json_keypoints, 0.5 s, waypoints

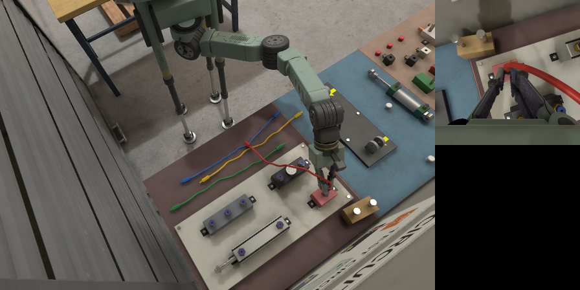R 950 210 95, 52 -4 -85, -9 -100 0, 10. Base. Camera 1121 -121 960, -44 7 -90, 33 94 -9
{"arm": {"points": [887.0, 215.7, 196.8, 951.2, 225.6, 94.8, 948.6, 195.3, 94.7]}, "base": [0.0, 0.0, 0.000]}

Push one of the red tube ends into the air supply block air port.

{"arm": {"points": [887.4, 216.4, 184.2, 951.1, 221.2, 82.1, 949.4, 201.2, 82.1]}}
